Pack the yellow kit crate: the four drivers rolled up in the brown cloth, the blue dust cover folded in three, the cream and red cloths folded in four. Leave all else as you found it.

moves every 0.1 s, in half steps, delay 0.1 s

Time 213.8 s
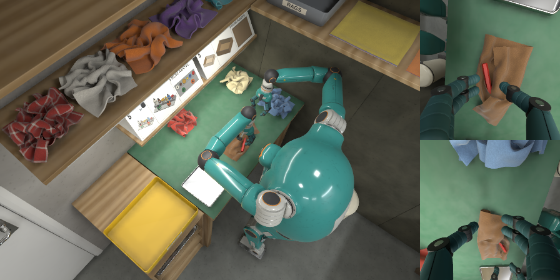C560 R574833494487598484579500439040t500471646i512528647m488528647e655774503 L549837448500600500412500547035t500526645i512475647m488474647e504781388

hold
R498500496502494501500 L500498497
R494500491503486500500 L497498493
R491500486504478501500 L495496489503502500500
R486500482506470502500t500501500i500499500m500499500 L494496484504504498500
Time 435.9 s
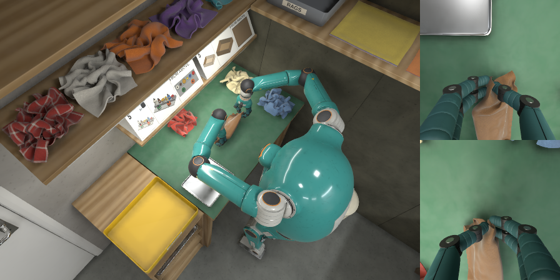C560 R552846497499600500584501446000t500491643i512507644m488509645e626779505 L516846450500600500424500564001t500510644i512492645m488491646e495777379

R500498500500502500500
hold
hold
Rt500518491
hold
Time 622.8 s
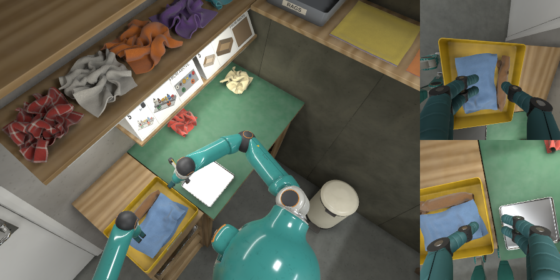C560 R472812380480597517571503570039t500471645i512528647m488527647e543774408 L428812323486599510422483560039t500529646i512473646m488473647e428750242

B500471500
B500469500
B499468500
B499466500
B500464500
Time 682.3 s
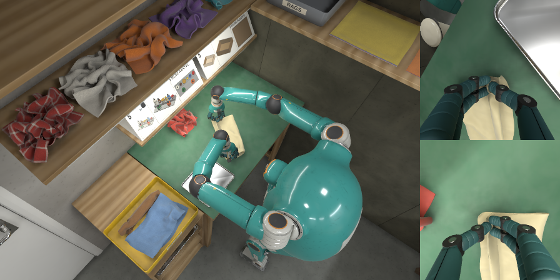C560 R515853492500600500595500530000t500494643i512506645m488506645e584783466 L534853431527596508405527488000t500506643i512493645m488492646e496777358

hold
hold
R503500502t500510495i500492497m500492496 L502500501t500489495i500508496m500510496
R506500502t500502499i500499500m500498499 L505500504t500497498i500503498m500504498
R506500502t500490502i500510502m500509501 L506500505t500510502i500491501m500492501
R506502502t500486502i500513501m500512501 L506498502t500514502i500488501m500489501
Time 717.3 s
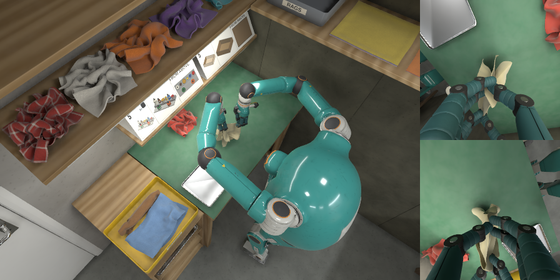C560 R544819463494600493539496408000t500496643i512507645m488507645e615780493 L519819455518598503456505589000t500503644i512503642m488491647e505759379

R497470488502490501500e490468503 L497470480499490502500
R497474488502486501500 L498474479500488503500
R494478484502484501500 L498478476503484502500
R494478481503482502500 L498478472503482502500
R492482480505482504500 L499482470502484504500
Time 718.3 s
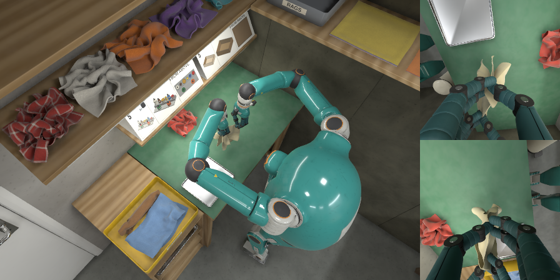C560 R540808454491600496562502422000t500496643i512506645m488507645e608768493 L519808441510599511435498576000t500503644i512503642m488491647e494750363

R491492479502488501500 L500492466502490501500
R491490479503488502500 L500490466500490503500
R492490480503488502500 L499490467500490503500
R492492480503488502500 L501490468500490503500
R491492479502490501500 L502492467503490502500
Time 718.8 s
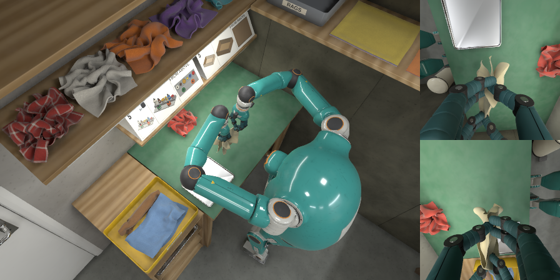C560 R538805448490599497571505430000t500496643i512506645m488507645e604766491 L519805432507599513428496569000t500503644i512503642m488491647e490747355

R492492477502490501500 L502492467503490502500
R492492477503490502500 L500494466500490503500
R492494480503490502500 L501494468500492503500
R494496484502490501500 L500494476502494501500
R494496488 L500496483500494500500
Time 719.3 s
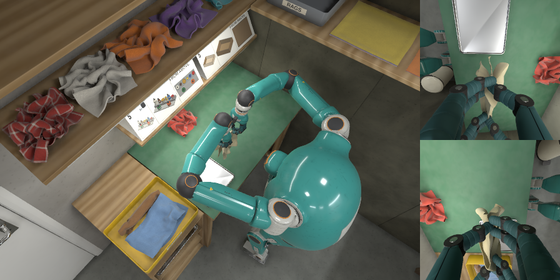C560 R536804443488599499577508437000t500496642i512506645m488507645e599765489 L519803423503599516422492562000t500503644i512503642m488491647e488745346

R496498495500498500500 L500498490
hold
L500500500
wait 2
L500500500502500501500
hold
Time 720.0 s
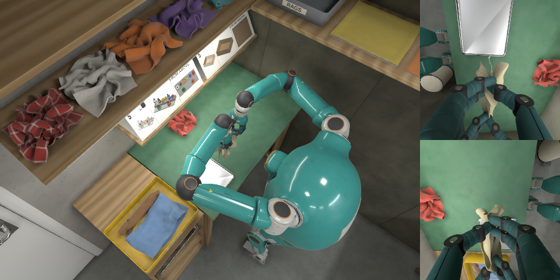C560 R535803442488599498578508439000t500496642i512506645m488507645e597765488 L519803421503599516421492561000t500503644i512503642m488491647e487744344

hold
hold
B500501500
B500503500
B500506500
B499509500
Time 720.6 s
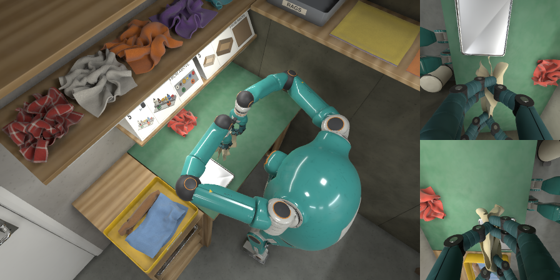C560 R535803441488599498578508439000t500496642i512506645m488507645e597765488 L519803421502599516421492561000t500503644i512503642m488491647e487744344

B499512500
B499515500
B499518500
B499521500
B499524500
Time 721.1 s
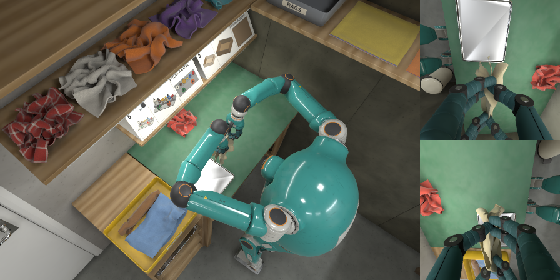C560 R530803435488599498578508439000t500496642i512506645m488507645e593765482 L514803414502599516421492561000t500503644i512503642m488491647e483744338

B499526500
B499528500
B498530500
B498532500
B498534500
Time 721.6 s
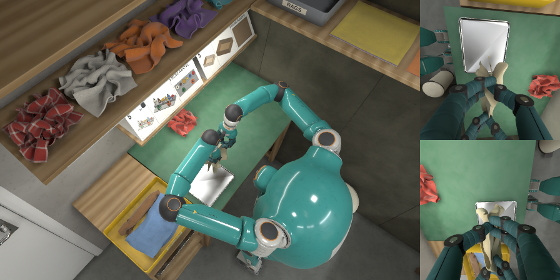C560 R521803422488599498578508439000t500496642i512506645m488507645e585765470 L505803402502599516421492561000t500503644i512503642m488491647e474744326

B498536500
B498537500
B498538500
B498538500
B498539500
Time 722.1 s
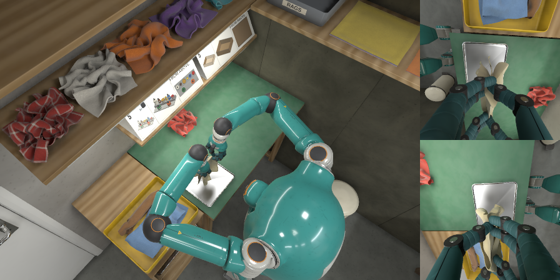C560 R510803405488599498578508439000t500496642i512506645m488507645e573765453 L494803385502599516421492561000t500503644i512503642m488491647e463744310

B498539500
B498539500
B498539500
B498539500
B498538500
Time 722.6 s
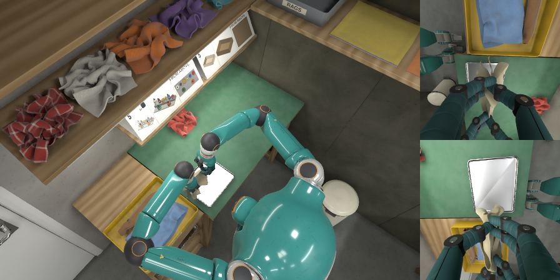C560 R498803388488599498578508439000t500496642i512506645m488507645e561765436 L482803368502599516421492561000t500503644i512503642m488491647e451744292

B499537500
L500500500 B499535500
B498534500
B498532500
B498530500
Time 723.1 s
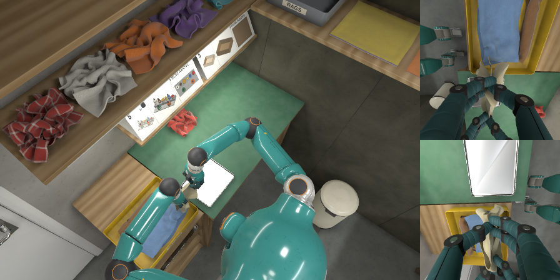C560 R486803372488599498578508439000t500496642i512506645m488507645e550765420 L470803352502599516421492561000t500503644i512503642m488491647e439744276

B499528500
B499526500
B499524500
B499521500
B499518500
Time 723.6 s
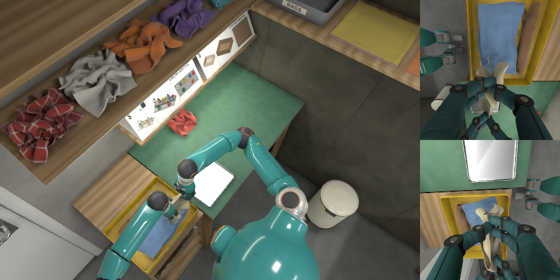C560 R478803360488599498578508439000t500496642i512506645m488507645e541765407 L462803340502599516421492561000t500503644i512503642m488491647e431744263

B499516500
B499513500
B499509500
B500506500
hold
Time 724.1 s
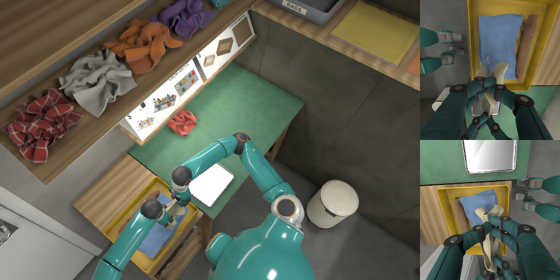C560 R474803354488599499578508439000t500496642i512506645m488507645e536765401 L458803334502599517421492561000t500503644i512503642m488491647e426744257

hold
hold
hold
hold
hold
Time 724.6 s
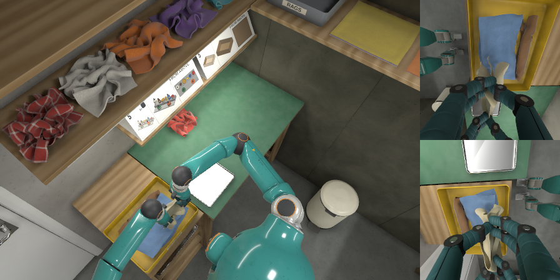C560 R474803354488599498578508439000t500496642i512506645m488507645e536765400 L458803334502599516421492561000t500503644i512503642m488491647e426744256

hold
hold
hold
hold
hold
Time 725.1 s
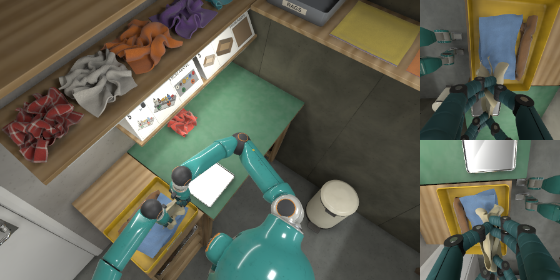C560 R474803354488599498578508439000t500496642i512506645m488507645e536765400 L458803334502599516421492561000t500503644i512503642m488491647e426744256

hold
hold
hold
hold
hold
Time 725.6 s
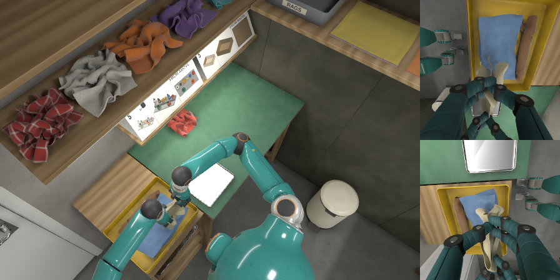C560 R474803354488599498578508439000t500496642i512506645m488507645e536765400 L458803334502599516421492561000t500503644i512503642m488491647e426744256

hold
hold
hold
hold
hold
hold
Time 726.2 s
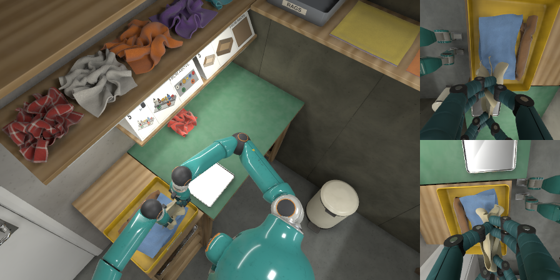C560 R474803354488599498578508439000t500496642i512506645m488507645e536765400 L458803334502599516421492561000t500503644i512503642m488491647e426744256

hold
hold
hold
R505500496500500497500 L505500496498500499500
R511500491498500496500e502486501 L511500491497500498500
R519500484497500493500e505476504 L521500485495500494500
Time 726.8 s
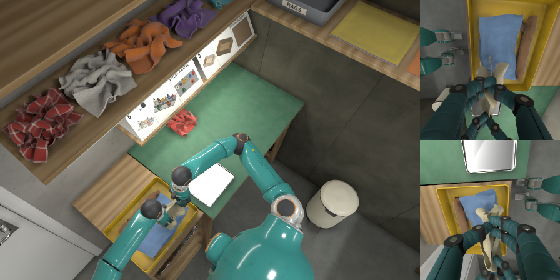C560 R474803354489599498578508439000t500496642i512506645m488507645e536765400 L458803333502599516421492561000t500503644i512503642m488491647e426744256

R524502483496500492500e503482502 L526500481493500493500
R526502481495498489500 L527504480491502491500
R527504480494500488500 L526504481490502493500
R525504479495500489500 L524504480490500493500
R524506480495498489500 L525504479491500491500
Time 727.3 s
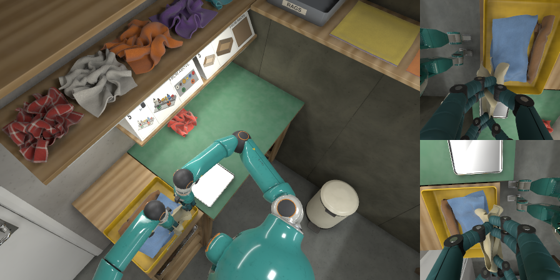C560 R480804349497600494579499439000t500496642i512506645m488507645e536762401 L465804329509599509421501561000t500503644i512503642m488491647e426744257

R526506481494498488500 L527506480491502491500
R527506480494500488500 L526508481491502491500
R524506480494500488500 L526508481490500490500
R524508480494500488500e500494500 L524508480490500490500
R523512482493500490500e503484502 L523512482491500491500
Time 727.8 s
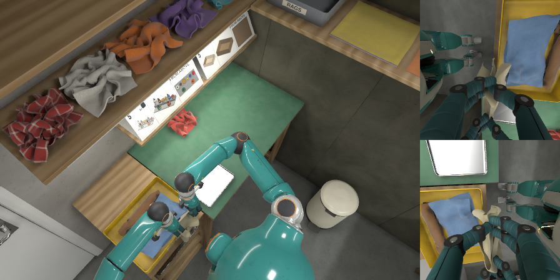C560 R488805343507599489579488439000t500496643i512506645m488507645e535764400 L472805323517599501422513561000t500503644i512503642m488491647e426746258

R523514482494500491500e506494502 L523516482494500491500
R523518485494500491500e504510501 L523518482494502491500
R522518484493500493500 L522518484493502493500
R522524484493500493500 L521524485493500493500
R518522486493500493500 L518522486494500491500
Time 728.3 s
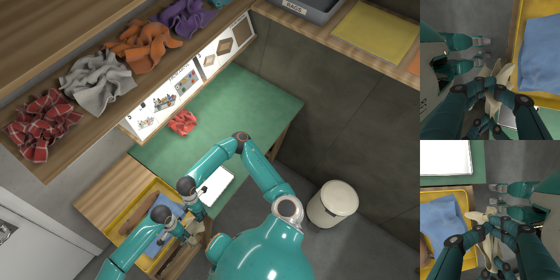C560 R494810338516597483577477440000t500496643i512506645m488507645e536764400 L478810318524597494424523561000t500503644i512503642m488491647e425749258

R517524487494500491500 L518524486494500491500
R515528489493500490500 L514528488493500490500
R509532494493500490500 L507530493493500490500
R501532498493498490500 L503532500493500490500
R496532502493498493500 L498532503493502493500
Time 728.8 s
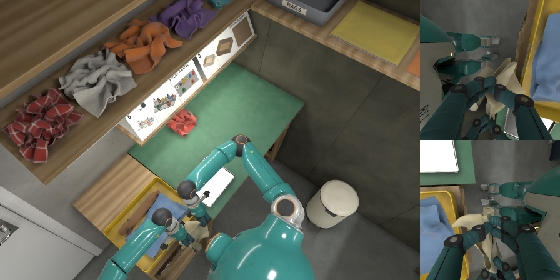C560 R498817335524594477575467442000t500496643i512506645m488507645e537770400 L483817314533594488426533559000t500503644i512503642m488491647e425756258

R494534505495500494500 L494534505495502494500
R491534509496500495500 L490532507496500495500
R489530509496500495500 L489530509496500495500
R483526513496500495500 L483526513498500496500
R479522515 L479522515498500496500
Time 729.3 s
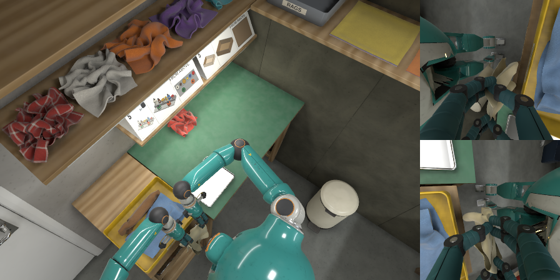C560 R497825336530591472573459445000t500496643i512506645m488507645e536776399 L481825316538591483429541558000t500503644i512503642m488491647e425763260

R477518518498500499500 L477516518
R476512520 L476512520
R474510519 L473510520
R473508520500500500500 L473510520
R473506520 L473508520500500500500
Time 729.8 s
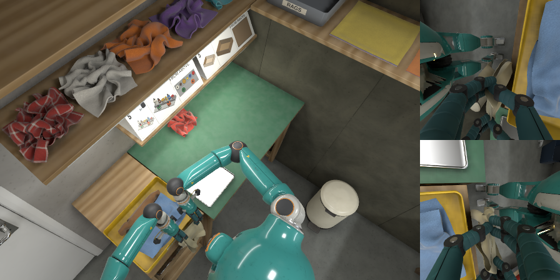C560 R490830341532590471572457446000t500496643i512506645m488507645e535778398 L475830321540590482430543557000t500503644i512503642m488491647e426766262

R473506520 L473506520
R473506520500500500500 L473504520
R474506519 L475504521500500500500
R478504516 L480504518
R486502512 L485502511
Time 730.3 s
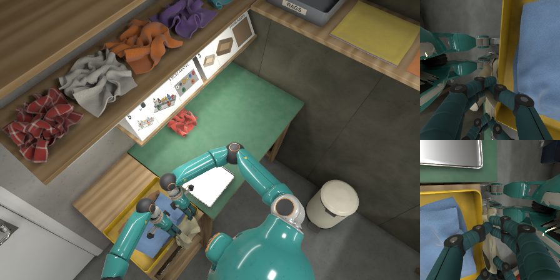C560 R483832346533590470572456446000t500496643i512506645m488507645e531778395 L467832326541590481430543557000t500503644i512503642m488491647e427767266

R493500507
R497500500500500500500
L500500500
R500500500
hold
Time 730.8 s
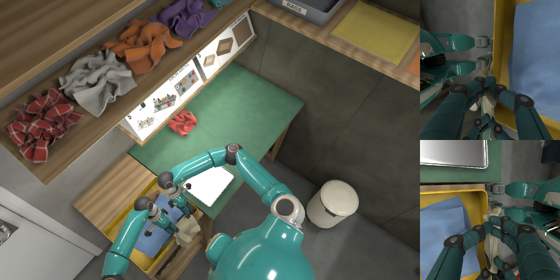C560 R481832348533590470572456446000t500496643i512506645m488507645e530778395 L465832328540590481430543557000t500503644i512503642m488491647e428767266

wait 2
R495502504 L495502504
R490504507 L490504507
R486506509502500501500 L486506509
R483506513503500502500 L483508513502500501500
R481508516 L479508515
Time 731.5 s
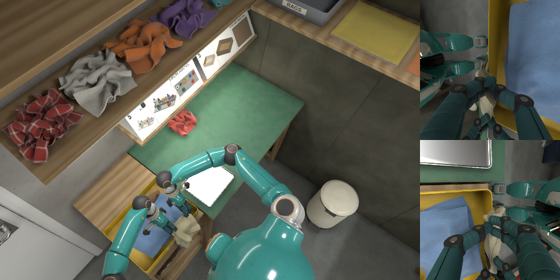C560 R479833350532590471572457445000t500496643i512506645m488507645e529778394 L463833330540590482430543557000t500503644i512503642m488491647e428768267

R479508515500500503500 L479508515500500503500
R479508515502500504500 L479508515500498503500
R479508515 L479508515503500502500
R481508513 L481508513503500502500
R481508513503500502500 L482508514
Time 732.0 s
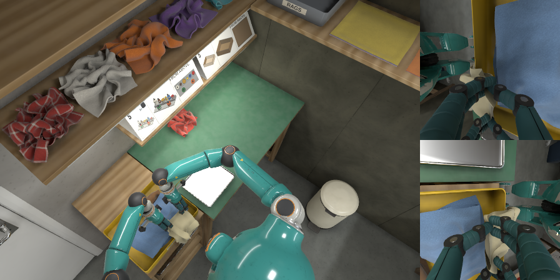C560 R473835354530591472573459445000t500496643i512506645m488507645e527778392 L457835334539591483429541558000t500503644i512503642m488491647e429769270

R479508515 L481508516502500504500
R479508515502500504500 L479508515502500504500
R481508516502500504500 L479508515
R481508516 L479508515503498502500
R481508513503500502500 L481508516504498505500
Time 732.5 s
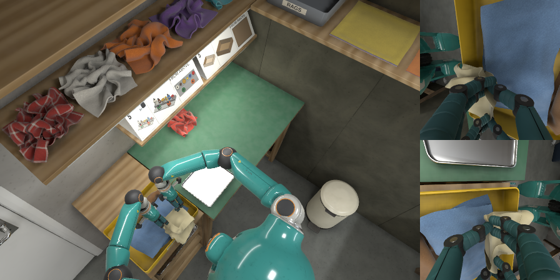C560 R468837358528592474574462444000t500496643i512506645m488507645e524777390 L452837338537592484428539558000t500503644i512503642m488491647e431770273

R481508513504500505500 L482510514
R481508516504500505500 L482510514502500504500
R481510516502500504500 L479508515504500505500
R481510513502500504500 L479508515504500505500
R481508513504500505500 L481508516504500505500
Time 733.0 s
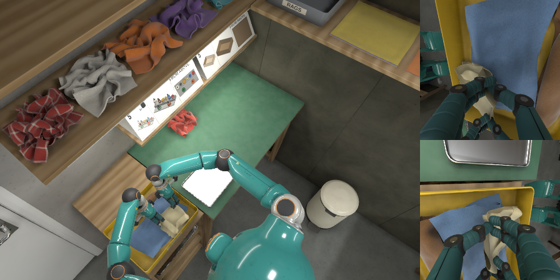C560 R462840362525594476575466443000t500496643i512506645m488507645e521777388 L447840342533593487427534559000t500503644i512503642m488491647e433770276

R481508516504500505500 L481510516
R481508516504500505500 L481508513504500505500
R482510514505500504500 L482510514504500505500
R481510513506502505500 L482510514504500505500
R482512514505502506500 L482512514504500505500
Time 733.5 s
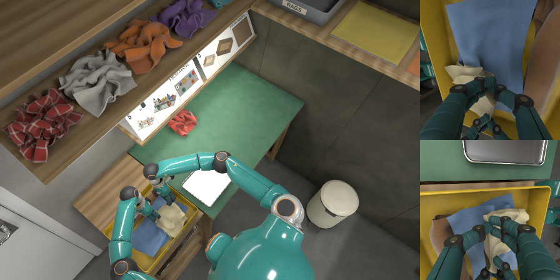C560 R457842366521596480576471442000t500496643i512506645m488507645e519777385 L441842346529595490425529560000t500503644i512503642m488491647e435771279

R482512514504500505500 L481512513505498506500
R482512514504500505500 L482512514505498506500
R482510512505500506500 L482512514505500506500
R487510511505500506500 L486510512504500505500
R490508507504500505500 L490506507502500504500
